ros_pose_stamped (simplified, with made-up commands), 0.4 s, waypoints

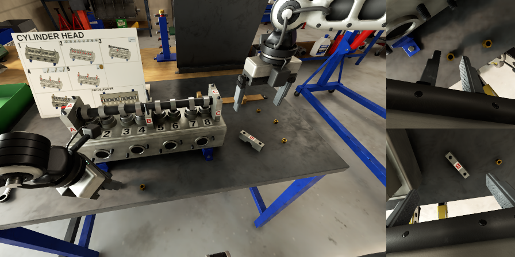R 439 -244 167, 0 0 -100, 6 -100 0, 110. L 342 166 39, 24 -24 -94, -71 -71 0, 32. Base. Head -9 46. Camera 119 -13 434, 68 -11 -72, -16 -99 0
right_pose: {position: {x: 0.4392, y: -0.2437, z: 0.1673}, orientation: {x: -1.000, y: -0.028, z: -0.002, w: 0.002}}
right_gripper: {position: 0.1098}
left_pose: {position: {x: 0.3417, y: 0.1664, z: 0.0388}, orientation: {x: 0.910, y: -0.377, z: 0.159, w: 0.066}}
left_gripper: {position: 0.0324}
base: {forward: 0.0000, left: 0.0000, turn_left: 0.000}
head: {pan: -0.161, tilt: 0.804}

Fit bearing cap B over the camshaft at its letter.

right_pose: {position: {x: 0.4319, y: -0.2612, z: 0.1019}, orientation: {x: -0.942, y: 0.335, z: -0.003, w: 0.001}}
left_pose: {position: {x: 0.3422, y: 0.1664, z: 0.0378}, orientation: {x: 0.911, y: -0.373, z: 0.163, w: 0.066}}
base: {forward: 0.0002, left: 0.0000, turn_left: 0.000}
